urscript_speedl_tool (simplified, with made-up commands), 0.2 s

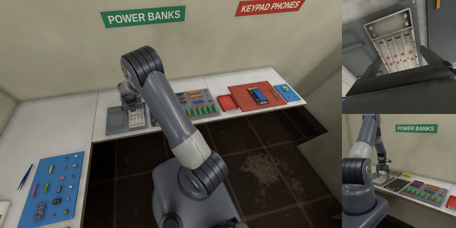R -224 710 483, 0 100 -1, 98 0 20, 110. Base. Camera 1525, 0 83 56, 100 0 0

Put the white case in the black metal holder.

speedl(in_tool([-0.002, 0.000, 0.019, -0.01, 0.02, 0.00]), a=5)
rq_move(0)
set_base([0.000, 0.000, 0.00])
